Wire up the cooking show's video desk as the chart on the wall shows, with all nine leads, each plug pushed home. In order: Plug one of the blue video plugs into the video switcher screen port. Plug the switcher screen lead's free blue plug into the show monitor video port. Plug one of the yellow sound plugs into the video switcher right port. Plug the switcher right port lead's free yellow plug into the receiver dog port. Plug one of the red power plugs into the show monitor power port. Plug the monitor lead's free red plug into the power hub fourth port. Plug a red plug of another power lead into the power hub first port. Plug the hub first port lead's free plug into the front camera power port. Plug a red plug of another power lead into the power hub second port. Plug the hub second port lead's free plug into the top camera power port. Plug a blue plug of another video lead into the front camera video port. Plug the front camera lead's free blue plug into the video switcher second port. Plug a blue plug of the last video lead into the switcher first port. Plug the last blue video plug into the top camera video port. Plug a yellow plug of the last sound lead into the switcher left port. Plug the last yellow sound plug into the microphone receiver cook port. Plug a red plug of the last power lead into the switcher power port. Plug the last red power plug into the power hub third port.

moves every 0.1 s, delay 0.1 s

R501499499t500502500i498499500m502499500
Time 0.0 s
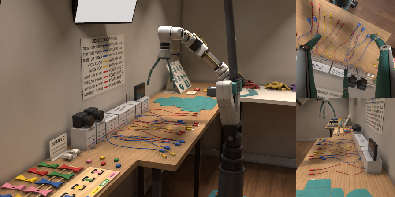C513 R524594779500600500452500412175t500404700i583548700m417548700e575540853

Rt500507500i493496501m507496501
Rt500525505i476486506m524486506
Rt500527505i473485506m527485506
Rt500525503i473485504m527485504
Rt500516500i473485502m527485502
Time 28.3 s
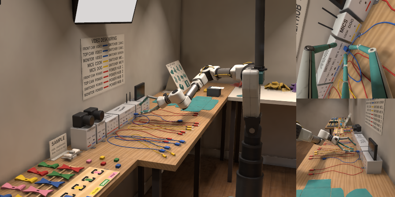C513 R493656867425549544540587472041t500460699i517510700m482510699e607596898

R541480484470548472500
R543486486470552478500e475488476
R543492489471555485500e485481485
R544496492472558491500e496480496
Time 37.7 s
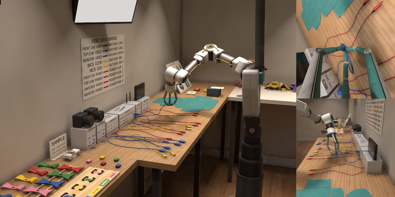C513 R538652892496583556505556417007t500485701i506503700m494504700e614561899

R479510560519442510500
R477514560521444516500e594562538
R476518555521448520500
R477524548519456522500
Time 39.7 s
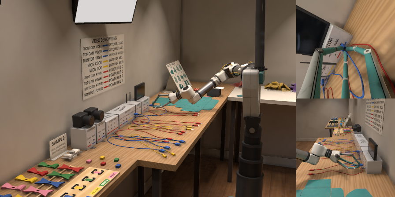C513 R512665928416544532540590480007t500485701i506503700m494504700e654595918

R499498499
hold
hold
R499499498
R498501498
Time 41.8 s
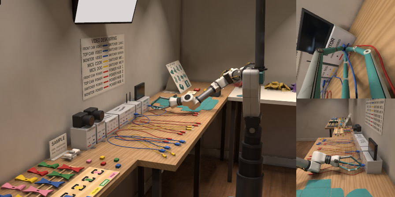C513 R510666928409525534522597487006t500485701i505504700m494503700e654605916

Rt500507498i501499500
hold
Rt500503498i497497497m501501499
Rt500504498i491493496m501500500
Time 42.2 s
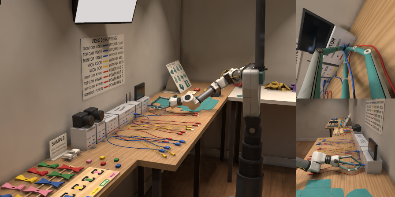C513 R510666928409524534521597488007t500485701i505504699m494503700e654606916

Rt500505498
Rt500507497i493493497
Rt500509497i495493497m502499499
Rt500509497
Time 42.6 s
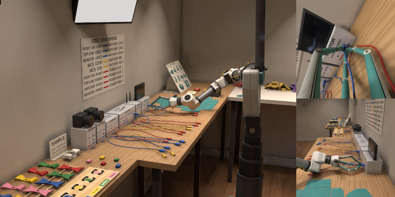C513 R510666928409524534521597488005t500487699i503504699m493504700e654606916

Rt500507499m502499499
hold
Rt500496502
Rt500494502
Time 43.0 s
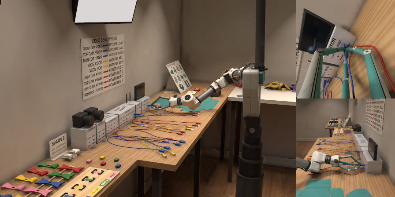C513 R510665928409524534521597488003t500489699i503504699m493504700e654606916

Rt500493502
Rt500496502
Rt500501501
Rt500506500
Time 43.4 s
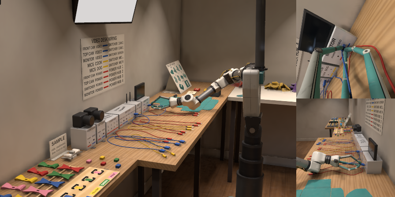C513 R510665928409524534521597488006t500482701i502499697m493504700e654606916

Rt500509498
Rt500510497
R499501500t500510496
R500504503t500508496
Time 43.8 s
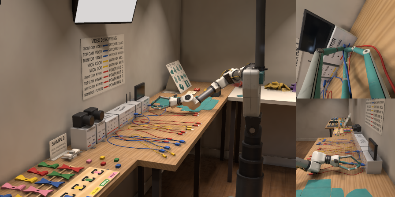C513 R510665928409523534520597488002t500488699i501500697m492504700e654606916

R501506506t500506497
R500505506t500503499
R497503504t500501500
R495500501t500499502
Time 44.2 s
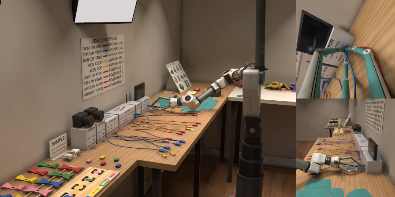C513 R510667930409523534520597488002t500489698i502502698m492505700e654606916

R494499500
Rt500497502
Rt500494503
R494500500t500492504
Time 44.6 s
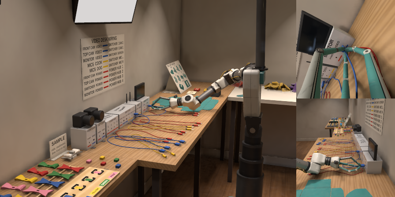C513 R510667930409523534520597488002t500489698i503502698m493505700e654606916

Rt500490504
Rt500491504
Rt500492503
Rt500496501i496498498
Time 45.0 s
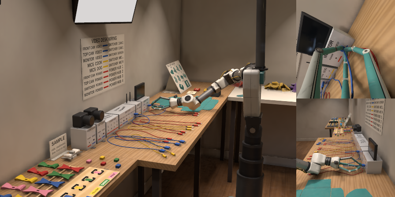C513 R510667931409523534520597488005t500484701i502498697m493504700e654606916

R492499495t500499500
R491499493t500503499
R491499493t500506498
R490499494t500507498
R489500495t500508499
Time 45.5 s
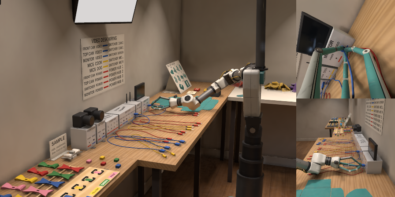C513 R510666930409523535520597488003t500486699i501499696m493504700e653607916

R488500495
R487500496t500506501
R486501496t500505502
hold
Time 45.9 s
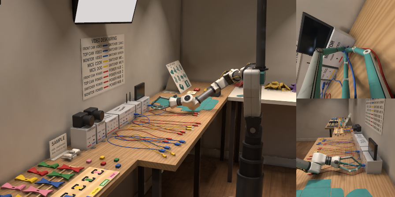C513 R509666931409522535519597488002t500489699i501502697m492506700e653607915

hold
R488503495
R490504494
R492504494e495498500
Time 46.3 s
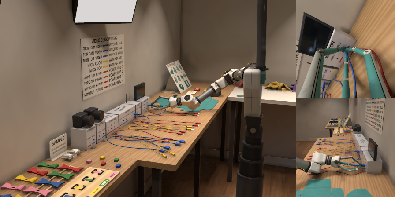C513 R510665931409522535519597488002t500490700i501503697m492506700e653607915

R494504493
hold
hold
hold
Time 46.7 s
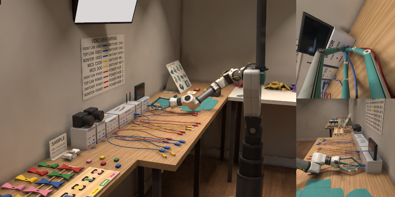C513 R510666930409522535519597488003t500490700i501503697m492505700e653606916

hold
R492502495
R491503494
R490503494
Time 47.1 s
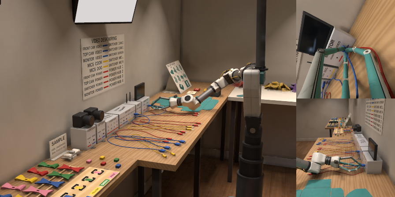C513 R510666930409523535520597488003t500490700i501503697m492505700e653606916

R489502495
R487502497
R487501500t500495499
R486501501t500491499m502499499
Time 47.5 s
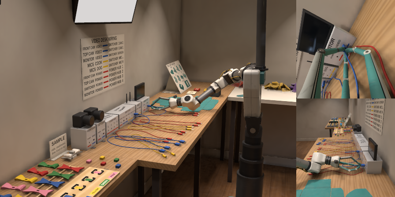C513 R509666928409523534520597488002t500491700i501503698m493505700e652606916

R488500501t500488499
Rt500488503m501500500
Rt500488506
R492496498t500497505
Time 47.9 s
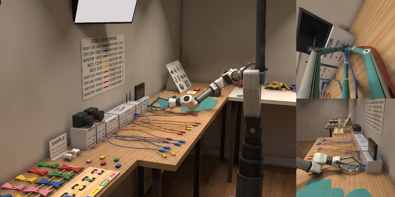C513 R508667929409524534521597488003t500486696i502499696m493505700e651607915

R494497497
R495499497
R497500496
hold
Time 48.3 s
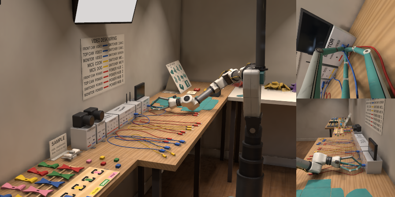C513 R508667929409523534520597488003t500488699i502500697m493505700e651606915

Rt500499501
hold
Rt500499502
hold
hold
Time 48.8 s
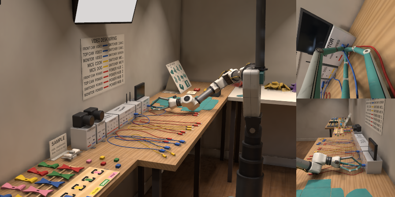C513 R509667929409523534520597488003t500488699i502500697m493505700e652606915

Rt500484500i516509501m490505499
Rt500487499i515508501
R496498498t500488498i515509501
Rt500484499i507505501
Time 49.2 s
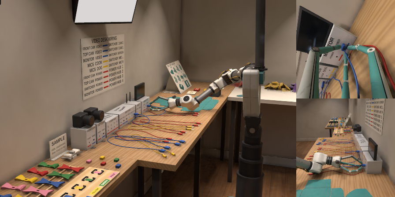C513 R507667928409524534521597488028t500475699i516507698m484510699e651606915

Rt500484500i501502501
Rt500489501i498500501
Rt500498501
hold
